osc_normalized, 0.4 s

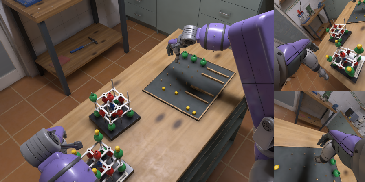R 477 -597 132, 0 0 -100, 67 -74 0, 47, tips 15 16 124, 24 78 125, 7 78 125, -10 40 66. L 645 132 277, 0 0 -100, -62 79 0, 96, tips 15 12 123, 21 -106 124, 4 -106 125, -13 -107 122. Base. Camera 246 419 978, 28 -63 -73, -93 -35 -6

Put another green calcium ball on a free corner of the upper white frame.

[-0.249, -0.395, -0.123, -0.005, 0.008, -0.161, 0.02, 0.000, 0.000, 0.000, 0.000, 0.000, 0.000, 0.000, 0.000, 0.000, 0.000, 0.000, 0.000, 0.000, 0.000, 0.000, 0.000, 0.000, 0.000, -1.00, 0.000, 0.000, 0.000, 0.000, 0.000, 0.000, 0.000, 0.000, 0.000, 0.000, 0.000, 0.000, 0.000, 0.000, 0.000]
